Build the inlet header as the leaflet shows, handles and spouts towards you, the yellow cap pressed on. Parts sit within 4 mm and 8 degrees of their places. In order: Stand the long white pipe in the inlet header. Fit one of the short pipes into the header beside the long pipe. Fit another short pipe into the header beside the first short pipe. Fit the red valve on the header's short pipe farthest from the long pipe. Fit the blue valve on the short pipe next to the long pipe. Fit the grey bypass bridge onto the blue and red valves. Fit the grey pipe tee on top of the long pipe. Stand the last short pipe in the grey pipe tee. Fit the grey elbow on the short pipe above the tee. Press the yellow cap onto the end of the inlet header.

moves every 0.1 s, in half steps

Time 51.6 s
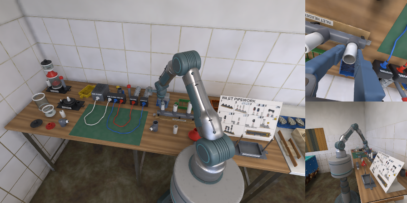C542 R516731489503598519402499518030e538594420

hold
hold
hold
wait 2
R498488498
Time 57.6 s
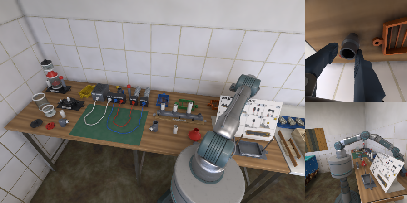C542 R690741512523593529421500562049e626631426

R498496497500500500460
R499496498500500500460
R499496498500500500460
R499496498500500500490
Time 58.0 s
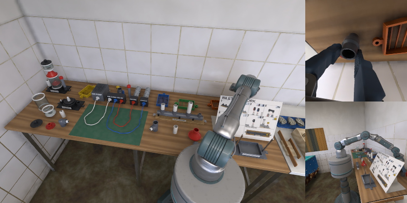C542 R690741512523593529421500562040e626632426

R498496497500500500490
R498496497502500499490
hold
hold
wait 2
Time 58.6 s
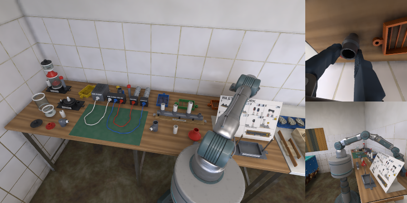C542 R690741512523593529421500562040e626631426

R498496497500500500500
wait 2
R499480498
R498458497
R499418496500502500500
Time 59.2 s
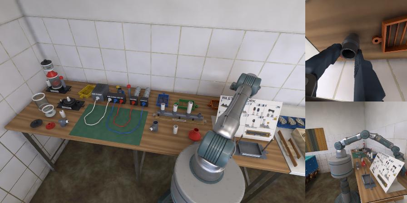C542 R690737512523593529421500562040e626629426

R497390492500504500500
R498368487500508500500
R495364481500512500500
R496364475500518500500
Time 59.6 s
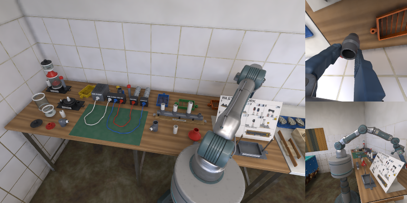C542 R689712510525593528426500567040e622614421

R494366468500526500500
R494370457499534499500
R492372446499544499500
R489380431500554500500
